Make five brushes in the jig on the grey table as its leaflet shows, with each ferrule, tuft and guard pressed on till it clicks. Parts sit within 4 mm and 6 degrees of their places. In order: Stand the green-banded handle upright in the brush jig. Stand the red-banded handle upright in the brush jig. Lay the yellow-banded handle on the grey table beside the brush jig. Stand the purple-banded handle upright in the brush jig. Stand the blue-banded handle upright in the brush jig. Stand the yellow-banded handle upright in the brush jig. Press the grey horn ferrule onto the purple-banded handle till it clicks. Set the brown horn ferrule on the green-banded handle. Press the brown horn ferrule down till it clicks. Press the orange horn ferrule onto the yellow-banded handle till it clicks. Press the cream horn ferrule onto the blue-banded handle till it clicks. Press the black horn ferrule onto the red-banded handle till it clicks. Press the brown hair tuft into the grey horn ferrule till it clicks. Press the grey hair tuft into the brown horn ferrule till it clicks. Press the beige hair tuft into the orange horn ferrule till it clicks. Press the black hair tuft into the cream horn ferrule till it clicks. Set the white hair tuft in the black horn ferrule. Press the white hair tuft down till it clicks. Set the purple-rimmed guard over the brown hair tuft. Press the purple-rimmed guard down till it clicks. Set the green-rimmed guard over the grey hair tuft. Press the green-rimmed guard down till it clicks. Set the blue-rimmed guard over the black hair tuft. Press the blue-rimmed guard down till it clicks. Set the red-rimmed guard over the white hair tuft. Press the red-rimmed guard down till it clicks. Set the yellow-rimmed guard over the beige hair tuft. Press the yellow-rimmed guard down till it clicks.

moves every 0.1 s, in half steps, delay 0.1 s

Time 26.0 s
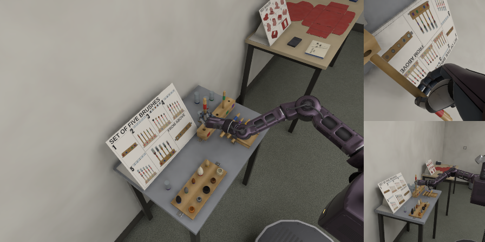C551 R515722437464504593407498464011t513529604i520551605m505552605r492534548l482535544e612689409

hold
hold
R500498497
hold
R500502497501500498500t503514495i498493498r500501499l500501499
R500506497
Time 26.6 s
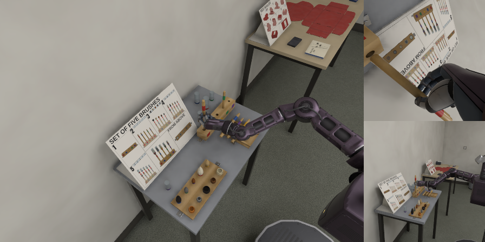C551 R514723437463502593407499463011t513529604i520551605m505552605r492534548l482535544e612690409

R498510496
R498512496
R499510494501500498500
hold
hold
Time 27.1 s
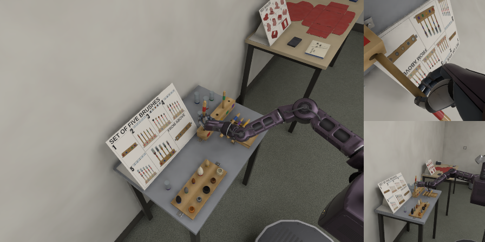C551 R514724437463501593407500463010t514529604i519552605m505551605r492535547l481536543e612691409

hold
R500496497
R500488497
Rt501513495i499492497r500501500
R500492497
hold
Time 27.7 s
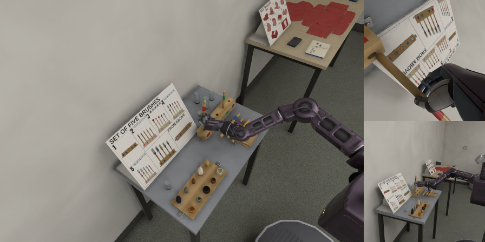C551 R514723437463502593407501463010t514529604i519552605m505551605r492536547l481536543e612690409

hold
hold
R504500495505500496500
R506502495509500492500
R506502495509500492500
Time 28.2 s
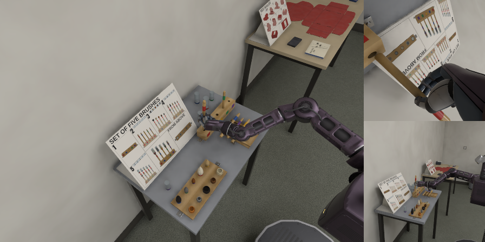C551 R515723436463500593407504463010t514529604i519552605m505551605r492536547l481536543e612690409

R501502496
R498506496t500513496
R500510497
R500508497
hold
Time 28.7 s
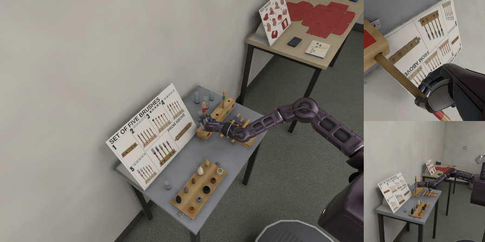C551 R515725436463499593407507463010t512529604i519551605m505551605r492536547l481536543e612690409

hold
hold
R501494498
R501488498
R501488498
hold
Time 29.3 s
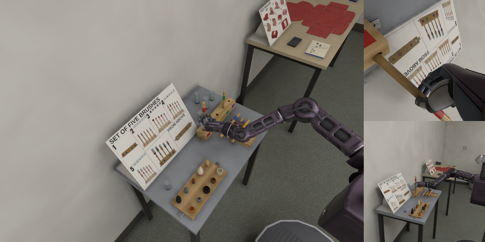C551 R515724436463499593407507463010t512529604i519551605m505551605r492536547l481536543e612689409

hold
R500498497
hold
R498498496499500502500
R497500498496500505500
R497502498496500505500
hold
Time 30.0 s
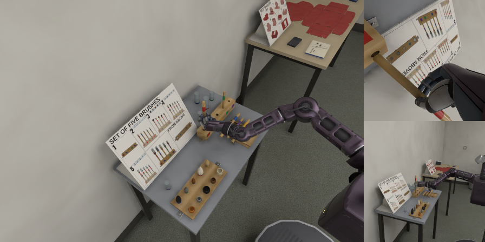C551 R515723436463499593407505463010t512529604i519551605m505551605r492536547l481536543e612690409

R500502497
R500504497
R500506497
R500508497i500493498m500494497
R500506497
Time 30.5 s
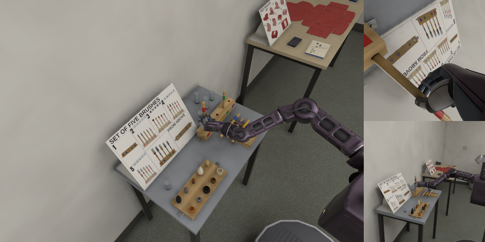C551 R514725436463500593407504463010t512529604i519551605m505551605r492536547l481536543e612692409

hold
hold
R502512497500500503500e497504498
R502526497e494520498
R501538496500500503500e492530497
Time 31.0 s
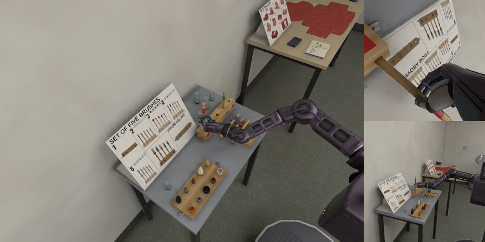C551 R515727436463499593407503463010t512529604i520551605m506551604r492536547l481536543e611692409

R500540497e492532497
R500534497
R501526498t501510497i499495499m499495498
R501512498t500504499i500498499m500498499
R501506498t500499500i500501500m500501500
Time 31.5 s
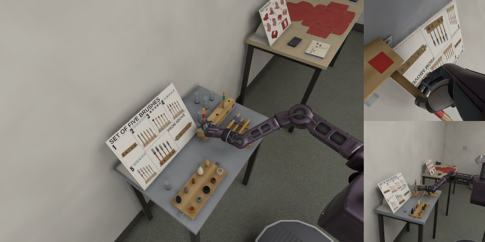C551 R515736436463499593407502463010t512528604i520551605m505551604r492536547l481536543e610699408

R500500497t500497500i500503500m500503500
R501500496t500495500i500505500m500505500
R506498482t500496500
R513498470497502500500t500496500i500502500r500499502l500499502
R521498468488504506500i500501500r500499503
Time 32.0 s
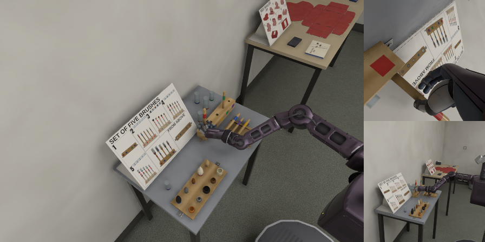C551 R516736433463500593407502463021t512523605i520556605m505556605r492536547l481535543e610699409

R529500477478508509500r500497504l501498504
R537502487470512510500r500499505l501498503
R542502494464514511500m500501501l501499504e531492518
R546502499463514513500r500500503l500499503
R546502502463514513500l500500503
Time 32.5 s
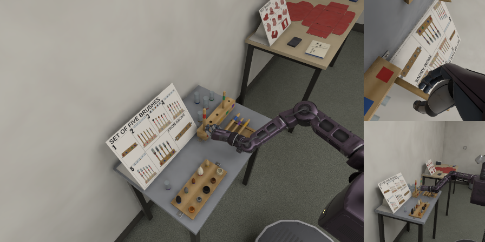C551 R524737430470518594405487472023t512522605i520556605m506557605r492534553l482533548e615698412

R548506506463514513500r500500502
R547504507463514513500
R546504509463512513500e541498518
R544504508463512513500
R546504509463514513500
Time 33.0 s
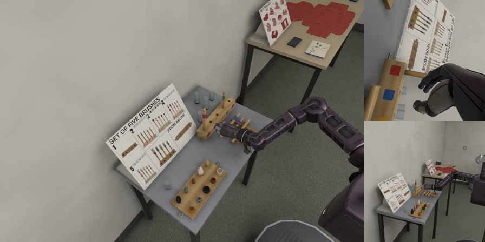C551 R537740432477547585405469492023t512522605i520556605m506557606r492534555l482533550e628699418

R546502512463514513500
R546504512463514513500
R545506513463514513500
R543508512463514513500
R545508513463514513500e553496509
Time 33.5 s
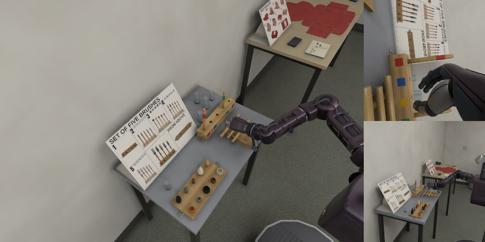C551 R548742435480568570409460513023t512522605i520556605m506557606r492534555l482533550e638700421

R545508513463512513500
R544508515463512513500
R544512515462514511500
R544512515463514513500
R542516517463514513500
